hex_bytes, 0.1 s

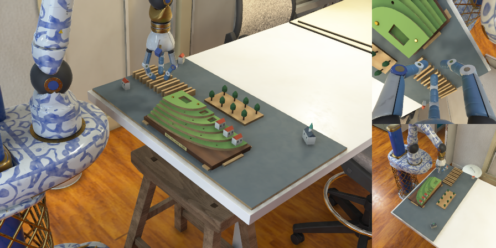R -54 737 1389, 0 100 -2, -85 1 52, 30, tips 0 -23 147, 20 12 147, -20 12 146. Base. Camera 864, 2 55 83, 100 -4 0

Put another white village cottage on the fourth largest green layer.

7AA9088008007F8707CAE800800800800800800800800800800800800
